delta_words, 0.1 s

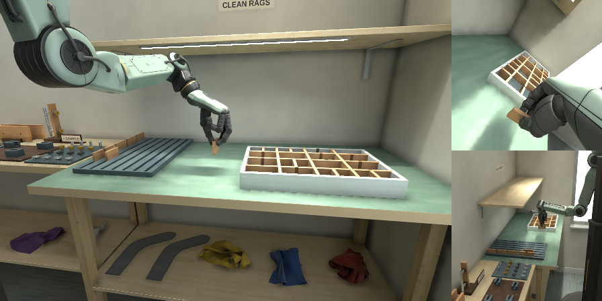R -35 182 746, 1 100 -6, 99 -2 -17, 4, tips 20 44 148, 31 67 150, 8 68 149, -14 46 71. Base. Camera 295, 0 28 96, 100 2 0

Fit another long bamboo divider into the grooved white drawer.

R right 58 near 17 tipright 1 close 4t501514496i498491497m499493497r500500500 B500500500
